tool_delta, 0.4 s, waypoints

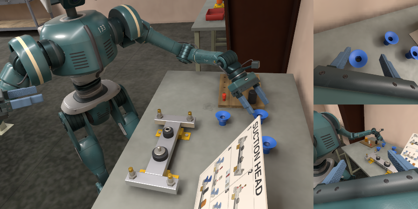R -384 313 567, 82 18 55, 58 -20 -79, 110. L 308 561 731, 43 68 -60, -82 0 -58, 76. Base. Camera 1500, -7 57 82, 99 13 0

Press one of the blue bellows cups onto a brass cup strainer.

R500500500 L503493507504500498500 B500500500
